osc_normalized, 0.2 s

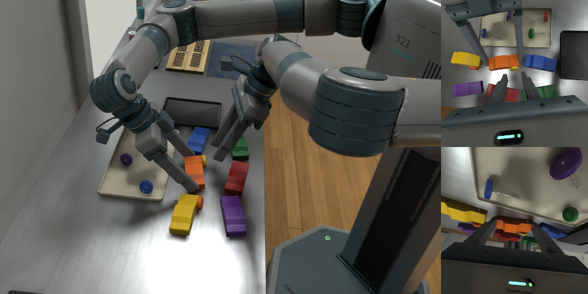R 523 -212 839, -54 25 -80, -42 -91 1, 99. L 449 -212 874, 36 -17 -92, -42 -91 0, 39. Camera 893 416 1491, -46 -64 -62, -85 53 8

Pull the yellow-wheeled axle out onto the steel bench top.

[0.001, -0.002, 0.073, 0.000, 0.000, 0.000, -0.36, 0.000, 0.000, 0.000, 0.000, 0.000, 0.000, 0.39]
